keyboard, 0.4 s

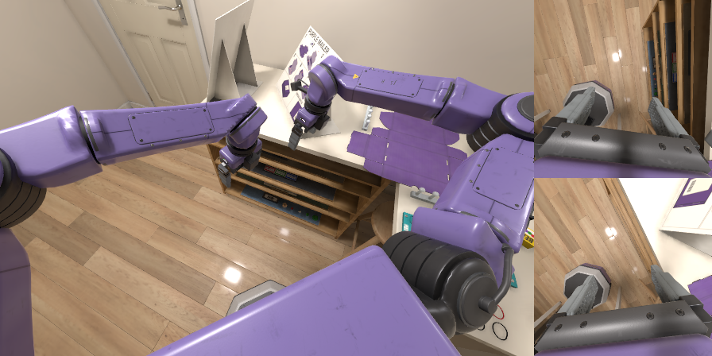R 117 445 475, -12 99 12, 68 0 73, 94. L -76 444 334, -15 98 14, 69 0 73, 94. Base. Head -23 55. Camera 585, 0 82 57, 100 0 0

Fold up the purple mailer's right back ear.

R> d1 B 86 -10 -14.5
